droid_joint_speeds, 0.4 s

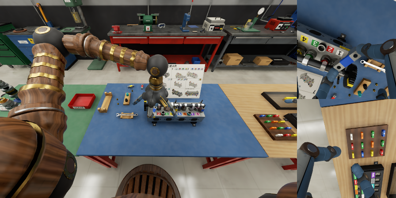R joints 93 106 -95 83 107 -87 31, 501 -796 258, 0 0 -100, 74 -67 0, 39, tips 0 -29 179, 145 0 158, 0 29 178, -140 0 163. L joints 35 105 -88 132 103 -82 86, 456 40 214, 0 0 -100, -98 18 0, 60, tips 0 40 178, 127 0 172, 0 -39 178, -129 0 171. Torso joints 273. Base. Head 10 48. Camera 113 10 695, 65 12 -75, 18 -98 0

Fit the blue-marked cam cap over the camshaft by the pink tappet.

[0.00, 0.00, 0.00, 0.01, 0.00, 0.00, 0.01, 0.80, 0.000, 0.000, 0.000, 0.000, 0.000, 0.000, 0.000, 0.000, 0.000, 0.000, 0.000, 0.000, -0.65, 0.08, -0.13, -0.67, 0.10, -0.02, 0.69, 0.77, 0.000, 0.000, 0.000, -0.016, 0.000, 0.008, 0.000, 0.000, 0.000, 0.000, 0.000, 0.000, 0.003, 0.000, 0.000, 0.000, 0.00, 0.00]
